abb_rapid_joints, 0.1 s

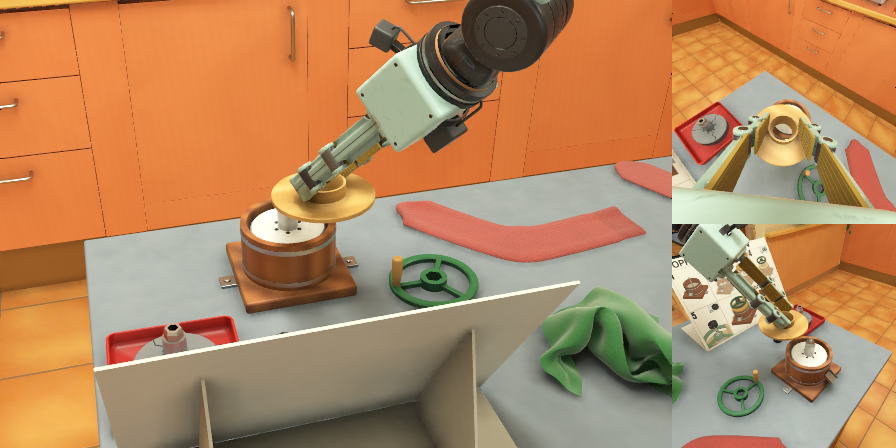R joints -24 34 125 -19 -23 11, 774 386 202, 55 39 -73, 56 -83 -2, 57. Torso joints 156. Camera -110 643 706, 81 -25 -53, -29 -96 1
MoveAbsJ [-24.5,34.4,125.0,-19.4,-22.9,11.4], vmax, fine, tool0;
g_MoveTo 56.7;
Set_torso [155.8];

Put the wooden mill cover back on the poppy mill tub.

MoveAbsJ [-26.2,35.6,120.8,-7.8,-20.6,4.9], vmax, fine, tool0;
g_MoveTo 45.2;
